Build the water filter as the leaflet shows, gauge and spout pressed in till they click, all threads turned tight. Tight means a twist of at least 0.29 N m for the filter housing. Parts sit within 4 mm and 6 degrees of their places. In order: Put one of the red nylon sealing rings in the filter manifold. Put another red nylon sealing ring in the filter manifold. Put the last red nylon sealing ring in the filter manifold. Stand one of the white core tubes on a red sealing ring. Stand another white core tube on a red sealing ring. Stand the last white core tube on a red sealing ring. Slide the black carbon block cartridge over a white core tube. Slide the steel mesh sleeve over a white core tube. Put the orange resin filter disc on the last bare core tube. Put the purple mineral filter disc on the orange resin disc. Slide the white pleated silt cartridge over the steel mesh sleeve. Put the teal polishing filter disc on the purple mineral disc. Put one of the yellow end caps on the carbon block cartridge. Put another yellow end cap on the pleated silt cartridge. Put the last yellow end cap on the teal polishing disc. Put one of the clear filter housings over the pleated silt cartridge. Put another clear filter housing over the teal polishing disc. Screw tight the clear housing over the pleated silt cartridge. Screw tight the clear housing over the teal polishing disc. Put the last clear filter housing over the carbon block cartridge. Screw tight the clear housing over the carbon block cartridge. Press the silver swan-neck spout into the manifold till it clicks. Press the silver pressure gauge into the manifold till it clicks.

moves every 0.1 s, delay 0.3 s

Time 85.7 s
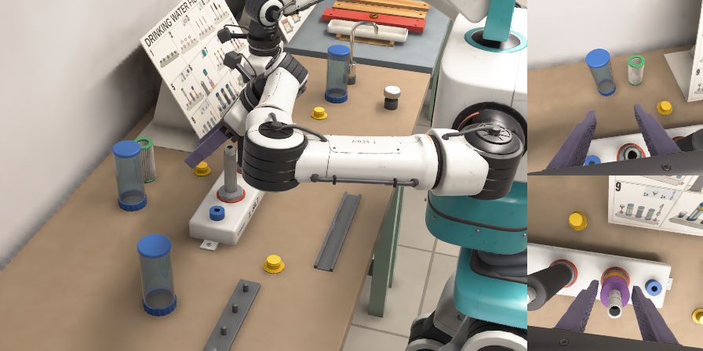C534 R502716616500600500532500595056e568637651 L469705568437575521532500595064e505650479

R504468528501503501500 L485495513
R505485539502505503504 L476492522
R506503545503506505500 L469490527
R506515546503507505506e524506520 L466489529
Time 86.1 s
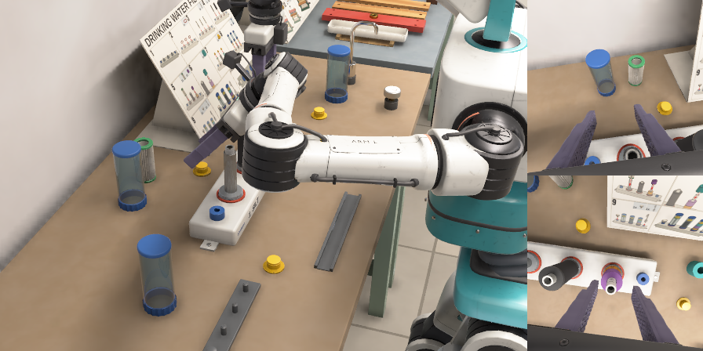C534 R503699619499600500532500595056e571630651 L468705568437574521532500595064e505650479

R506521545502507504500e522508518 L465489530
R506523544502506504500 L465489531501500501500
R506524545502506504500 L465491531
R506523545502506504503 L467503528
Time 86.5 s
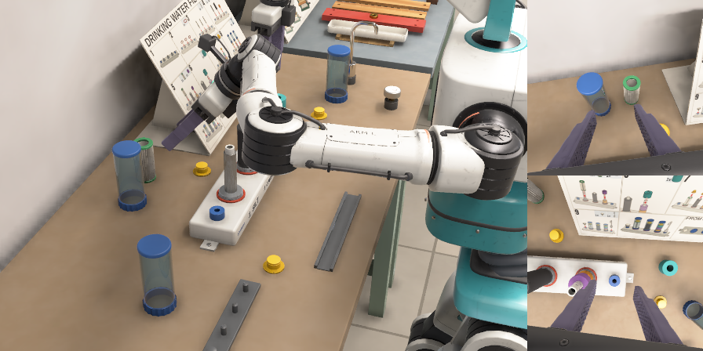C534 R505698638493600504541499591062e581631659 L455701579437575521532500595064e505649490

R506523544503505504500 L472519524
R506525541503505504500 L481528516
R505531536502505504500 L491529508
R503532527501504504500 L497521502
